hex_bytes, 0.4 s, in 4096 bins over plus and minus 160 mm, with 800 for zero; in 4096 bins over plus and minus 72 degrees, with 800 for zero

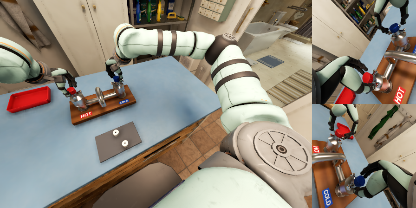R -154 319 383, 0 100 0, -83 0 56, 36, tips 13 15 104, 20 64 105, 6 64 105. L -311 319 293, -1 100 -1, 18 -1 -98, 36, tips 13 -15 105, 20 -64 106, 5 -64 105. Base. Camera 465, 7 79 60, 100 -8 0

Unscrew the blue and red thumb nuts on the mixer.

80580C80D807805D1E8D18008008008008008008008008007F18007FF8027F2D198DB800800800800800800800800800800800800
